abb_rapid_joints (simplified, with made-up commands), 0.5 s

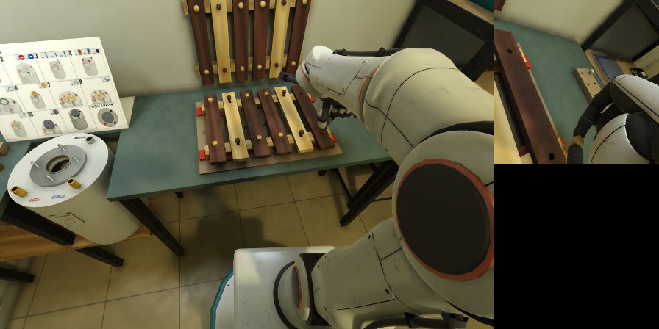R joints 3 -7 124 -62 53 57, 534 -135 91, -4 -14 -99, 69 -72 8, 2, tips 24 49 154, 26 81 156, 9 64 89, -15 61 80, -31 59 73. Torso joints 367. Camera 13 154 603, 58 -2 -81, -3 -100 0
MoveAbsJ [2.5,-7.3,124.3,-62.1,53.2,57.0], v10, fine, tool0;
g_MoveTo 1.9;
Set_thumb [24.5,49.4,153.6];
Set_index [25.7,81.1,156.3];
Set_middle [9.3,63.9,88.7];
Set_ring [-14.7,60.8,79.8];
Set_little [-31.2,59.4,72.5];
Set_torso [367.2];

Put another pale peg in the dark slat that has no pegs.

MoveAbsJ [1.0,-7.7,124.5,-61.3,54.7,56.6], v30, fine, tool0;
g_MoveTo 0.1;
Set_thumb [25.6,57.3,150.5];
Set_index [26.8,73.5,152.7];
Set_middle [9.3,63.5,88.9];
Set_ring [-15.0,61.3,79.5];
Set_little [-30.6,59.3,72.5];
